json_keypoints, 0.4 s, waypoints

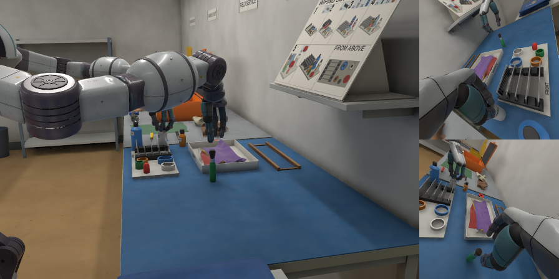R 873 -28 164, 0 1 -100, 39 92 1, 49, tips 21 23 153, 30 93 155, 6 93 154. L 681 397 100, -1 0 -100, -79 62 1, 10, tips 22 -41 152, 30 -65 153, 5 -77 155. Base. Camera 765 -1241 455, 7 97 -25, 100 -8 -2
{"right": {"points": [872.5, -29.0, 283.6, 859.2, -60.3, 163.3, 886.1, 3.8, 163.8], "thumb": [21.0, 23.0, 153.2], "index": [30.1, 92.7, 154.7], "middle": [6.1, 93.1, 154.3]}, "left": {"points": [681.6, 396.8, 219.6, 668.9, 406.4, 99.7, 692.3, 388.0, 99.5], "thumb": [22.0, -40.8, 152.4], "index": [29.9, -64.8, 152.8], "middle": [5.4, -77.3, 155.2]}, "base": [0.0, 0.0, 0.000]}

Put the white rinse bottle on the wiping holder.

{"right": {"points": [872.6, -29.0, 283.6, 859.3, -60.2, 163.3, 886.1, 3.7, 163.8], "thumb": [21.1, 23.3, 153.3], "index": [30.1, 92.5, 154.6], "middle": [6.1, 92.9, 154.2]}, "left": {"points": [681.8, 396.7, 219.5, 662.1, 411.8, 99.7, 699.5, 382.4, 99.3], "thumb": [21.9, -33.3, 153.4], "index": [29.9, -80.3, 154.7], "middle": [5.4, -82.3, 154.9]}}
